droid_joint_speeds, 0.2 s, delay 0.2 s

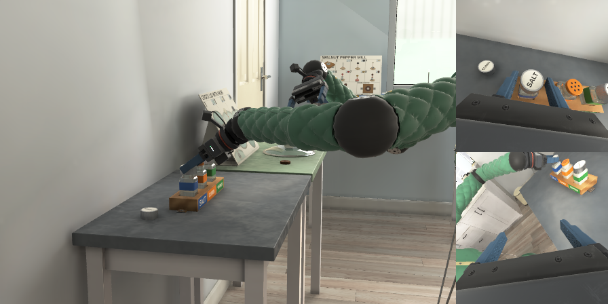R joints 49 39 -36 119 -76 73 -5, 650 -46 1006, -9 87 -49, 91 -13 -39, 110. L joints 78 68 -86 115 -147 57 70, 844 411 873, 80 8 -59, 10 -100 0, 56. Torso joints 548. Camera 112 1831 1188, 39 -90 -17, -92 -40 -1

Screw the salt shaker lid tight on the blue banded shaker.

[0.00, 0.00, 0.00, 0.00, 0.00, 0.00, 0.00, 0.00, 0.11, -0.16, 0.05, -0.15, 0.58, 0.54, -0.02, 0.49, 0.000]
